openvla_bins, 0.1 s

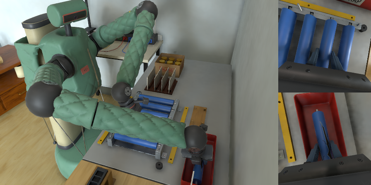R 247 279 892, 30 59 75, 92 2 -38, 37. L 6 171 1020, 40 83 38, -35 53 -78, 37. Base. Camera 760, -3 -83 -55

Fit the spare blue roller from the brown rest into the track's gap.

128 128 128 128 128 128 125 129 128 128 128 128 128 62 128 128 128
